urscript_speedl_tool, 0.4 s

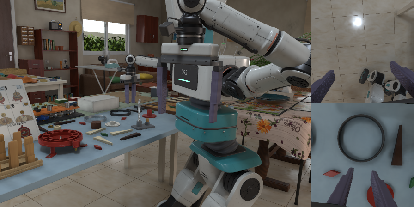R -147 333 1708, 0 100 1, 66 -1 75, 40. L 80 155 665, 0 100 0, -83 0 56, 128. Base. Camera 427, 1 20 98, 100 -3 0

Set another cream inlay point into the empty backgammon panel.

speedl(in_tool([-0.036, -0.236, 0.001, 0.00, 0.00, 0.06]), a=5) # right
rq_move(175) # right
speedl(in_tool([0.000, 0.000, 0.000, 0.00, 0.00, 0.00]), a=5) # left
rq_move(0) # left
set_base([0.000, 0.000, 0.000])
